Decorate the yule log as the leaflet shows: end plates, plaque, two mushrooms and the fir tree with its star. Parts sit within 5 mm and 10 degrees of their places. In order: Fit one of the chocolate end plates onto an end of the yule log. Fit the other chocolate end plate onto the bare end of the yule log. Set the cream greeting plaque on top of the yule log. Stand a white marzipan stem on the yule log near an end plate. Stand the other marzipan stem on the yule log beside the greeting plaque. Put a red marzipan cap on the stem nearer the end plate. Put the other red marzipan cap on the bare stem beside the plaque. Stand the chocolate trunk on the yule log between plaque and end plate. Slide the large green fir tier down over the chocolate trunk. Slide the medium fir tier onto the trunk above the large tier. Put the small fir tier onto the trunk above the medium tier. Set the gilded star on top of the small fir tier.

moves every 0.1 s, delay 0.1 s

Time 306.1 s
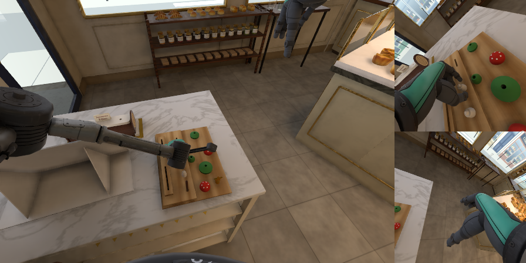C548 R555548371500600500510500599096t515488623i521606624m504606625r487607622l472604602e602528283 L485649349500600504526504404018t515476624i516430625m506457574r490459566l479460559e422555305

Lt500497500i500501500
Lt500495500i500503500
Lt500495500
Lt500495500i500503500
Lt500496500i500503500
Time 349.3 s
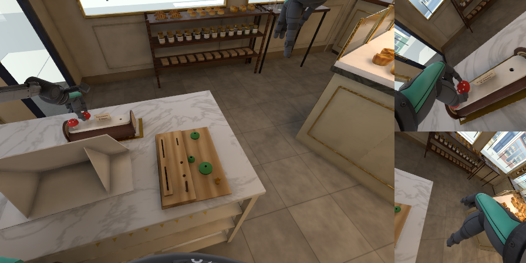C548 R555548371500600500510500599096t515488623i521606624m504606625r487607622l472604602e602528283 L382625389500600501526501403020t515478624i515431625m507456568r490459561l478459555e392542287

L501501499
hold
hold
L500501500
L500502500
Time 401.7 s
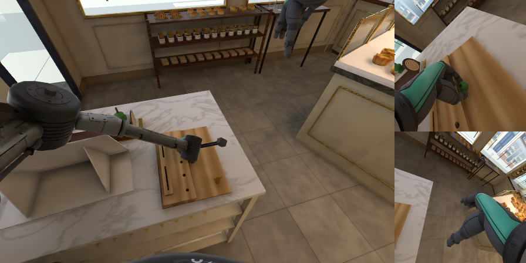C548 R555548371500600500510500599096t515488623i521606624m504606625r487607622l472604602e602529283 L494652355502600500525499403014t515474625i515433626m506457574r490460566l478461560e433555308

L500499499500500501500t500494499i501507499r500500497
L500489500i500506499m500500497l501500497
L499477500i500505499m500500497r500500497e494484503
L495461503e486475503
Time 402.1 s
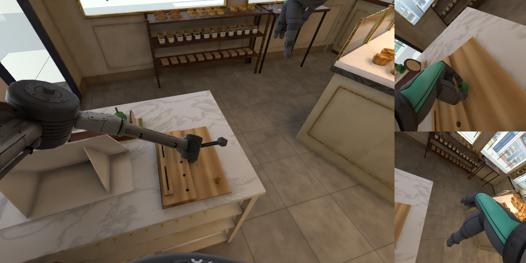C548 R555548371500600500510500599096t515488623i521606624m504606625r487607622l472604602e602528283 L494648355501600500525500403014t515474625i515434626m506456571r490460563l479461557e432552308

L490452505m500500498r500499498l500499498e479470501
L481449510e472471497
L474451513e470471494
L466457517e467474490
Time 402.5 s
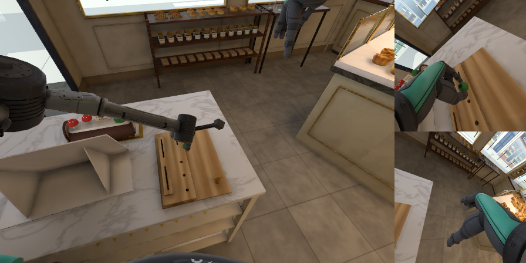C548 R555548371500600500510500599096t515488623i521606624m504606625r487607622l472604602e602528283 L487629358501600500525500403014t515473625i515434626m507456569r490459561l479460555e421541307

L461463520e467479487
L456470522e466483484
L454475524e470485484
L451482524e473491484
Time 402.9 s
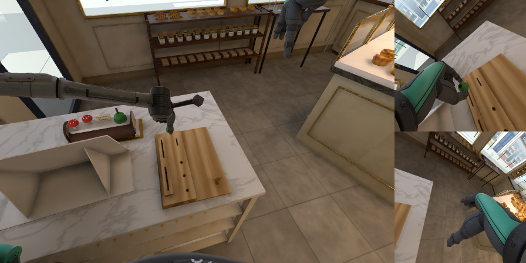C548 R555549371500600500510500599096t515488623i521606624m504606625r487607622l472604602e602529283 L470616367501600500525500403013t515473625i515434626m507456569r490459561l479460555e408533302

L451483526e475494483
L450487526500499500500e480496485
L449490527e483498487
L448494526e486498488
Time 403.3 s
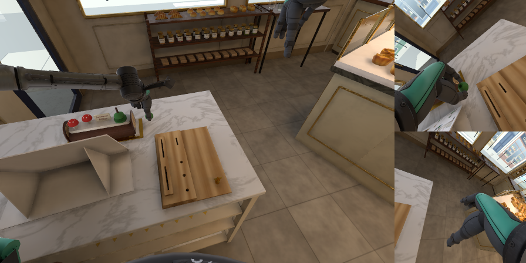C548 R555548371500600500510500599096t515488623i521606624m504606625r487607622l472604602e602529283 L450610377501600500525500403013t515473625i515434626m507456569r490459561l479460555e400531295

L448495526
L448497527
L449499527
L450504526
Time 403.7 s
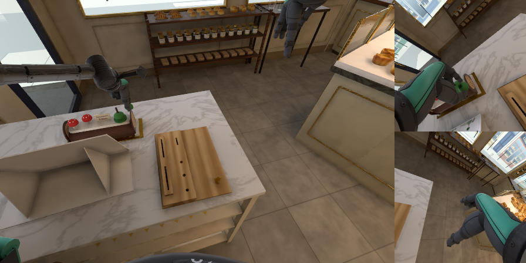C548 R555548371500600500510500599096t515488623i521606624m504606625r487607622l472604602e602528283 L429609388501600500525500403013t515473625i515434626m507456569r490459561l479460555e396532292

L454510524e504508504
L468516517501500501500e507506506
L483518509e506509505
L494513503e503507502
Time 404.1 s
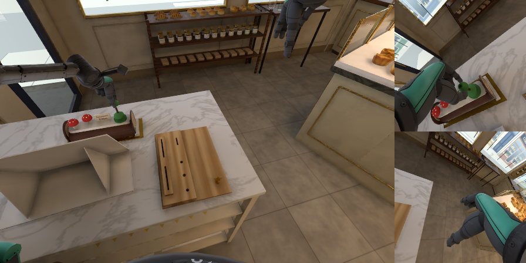C548 R555548371500600500510500599096t515488623i521606624m504606625r487607622l472604602e602528283 L415615394501600500525500403013t515473625i515434626m507456569r490459561l479460555e398535294

Le501502500
hold
hold
hold
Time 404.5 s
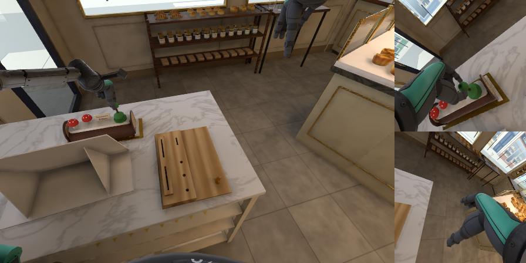C548 R555548371500600500510500599096t515488623i521606624m504606625r487607622l472604602e602529283 L414616395500600501526501403013t515473625i515434626m507456569r490459561l479460555e398536295

hold
L501500499
L501501499499500499500
L501501499498500499500
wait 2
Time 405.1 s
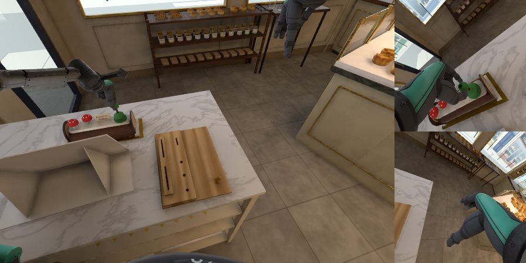C548 R555548371500600500510500599096t515488623i521606624m504606625r487607622l472604602e602528283 L415617395501600499525499403013t515473625i515434626m507456569r490459561l479460555e399536295

hold
L500501499
L500502499
L500503500
L500502500
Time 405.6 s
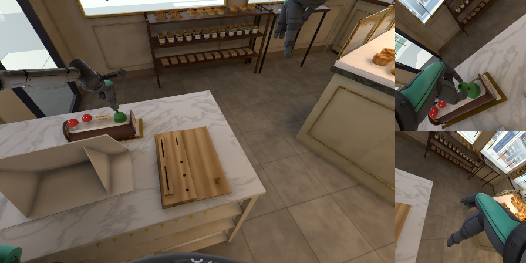C548 R555548371500600500510500599096t515488623i521606624m504606625r487607622l472604602e602528283 L415617394501600499526499403013t515473625i515434626m507456569r490459561l479460555e399537295

L500503500
L500504500
L500505500
L501505500
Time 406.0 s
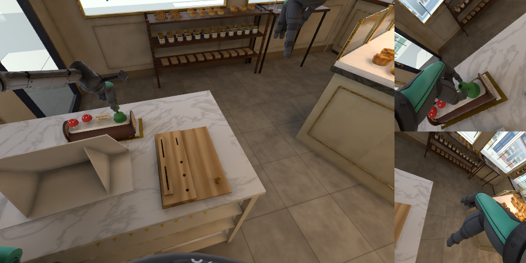C548 R555548371500600500510500599096t515488623i521606624m504606625r487607622l472604602e602528283 L415619395501600499526499403013t515473625i515434626m507456569r490459561l479460555e399537295

L500506500
L500506500
L500505500
L500505500
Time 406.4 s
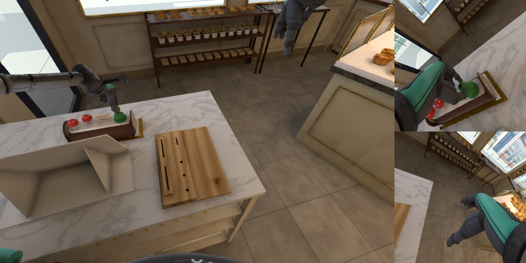C548 R555548371500600500510500599096t515488623i521606624m504606625r487607622l472604602e602528283 L415621395501600499526499403013t515473625i515434626m507456569r490459561l479460555e400539296

L500505499
L500506499
L500505500
hold
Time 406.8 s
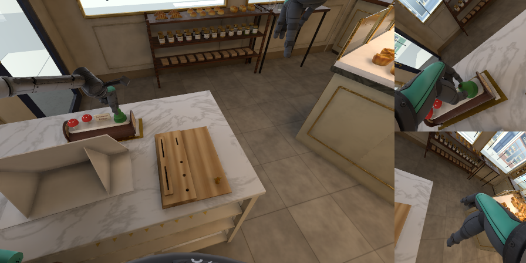C548 R555548371500600500510500599096t515488623i521606624m504606625r487607622l472604602e602528283 L415624394501600499526499403013t515473625i515434626m507456569r490459561l479460555e401540296

L500501500
hold
hold
hold
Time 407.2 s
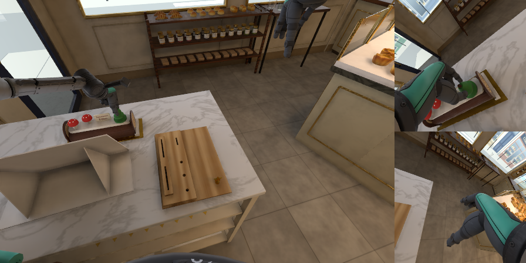C548 R555548371500600500510500599096t515488623i521606624m504606625r487607622l472604602e602528283 L415624395501600499526499403013t515473625i515434626m507456569r490459561l479460555e401540296

L500500500500500499500t500497499i501503499
Lt499500500i500501500
Lt500501500i500499500
Lt500502500i500498500
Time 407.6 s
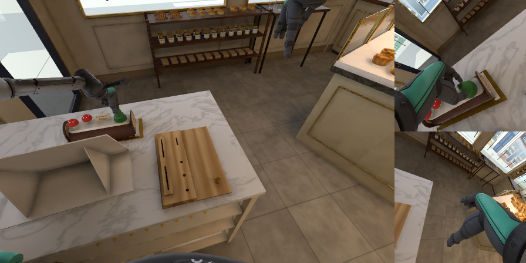C548 R555548371500600500510500599096t515488623i521606624m504606625r487607622l472604602e602528283 L415624395502600499526499403015t515474625i515433626m507456569r490459561l479460555e401540296

Lt501502500i500497500
Lt501503500i500497500
Lt500506500i500494500m500500502r500500502l500500502
Lt500504500m500501503l500501502
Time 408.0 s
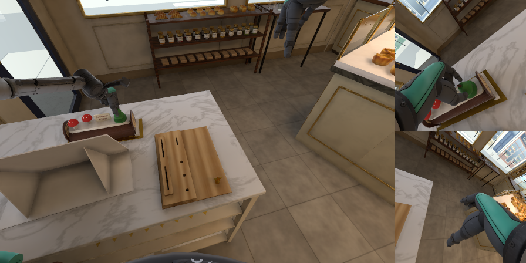C548 R555548371500600500510500599096t515488623i521606624m504606625r487607622l472604602e602528283 L415624395502600499526499403020t515478625i515429626m507456569r490459561l479460555e401540296

Li500497500m500501503l500501503
Lm500500503r500500502
Lm500499503r500500502
Lr500500502l501500502
Lr500500502
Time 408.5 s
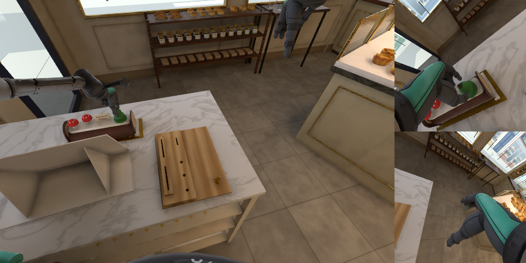C548 R555548371500600500510500599096t515488623i521606624m504606625r487607622l472604602e602528283 L415624395502600499526499403024t515480625i515426626m507457574r490459564l478461558e401540296

hold
L500494499
L500483499
L505473496t500493500i500507500
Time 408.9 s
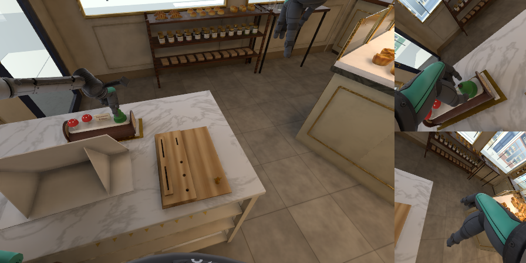C548 R555548371500600500510500599096t515488623i521606624m504606625r487607622l472604602e602528283 L415622394502600499526499403024t515480625i515426626m507456574r490459566l479461560e400539295

L516467490t500489500i500512500e490482493
L528472481501500501500t500494499i500506499m500500499r500500499l500500499e489481491
L540481474i500503499m499500500r500501500l500500499
L546492470t500499500i500502500l499500500
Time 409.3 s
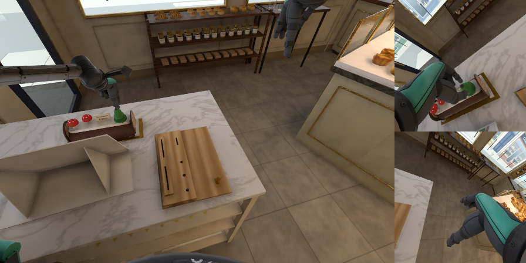C548 R555548371500600500510500599096t515488623i521606624m504606625r487607622l472604602e602529283 L425611388501600501526500403012t515472624i515434625m506456574r490459565l479461559e396532292

L548497469500499500500t500496499i500506499m500500499r500500499l500500499
L548500469t500500501i500501500m501500500r500500501l500500501e503496502
L548501469501499500500t499500500i500501500e505497505
L548500469t500497500i500502500m500500499r500500499l501500499e508497507
